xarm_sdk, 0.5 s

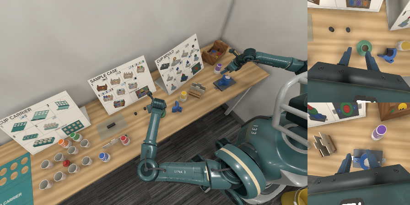R 536 -296 143, 41 11 -91, 27 -96 0, 45. L 538 287 137, 41 -9 -91, -21 -98 0, 42. Base. Camera 131 455 936, 48 -19 -85, -49 -87 -8
right.set_servo_cartesian([535.6, -296.4, 143.0, 179.7, -24.8, 15.5])
right.set_gripper_position(345)
left.set_servo_cartesian([538.1, 286.9, 137.2, -179.9, -24.8, -12.0])
left.set_gripper_position(323)
base.move(0.0, 0.0, 0.0)

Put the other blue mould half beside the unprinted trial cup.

right.set_servo_cartesian([524.4, -204.8, 135.1, 179.5, -25.6, 19.7])
left.set_servo_cartesian([537.9, 287.9, 137.1, -179.9, -24.8, -12.0])
base.move(-0.1, 0.2, 0.1)
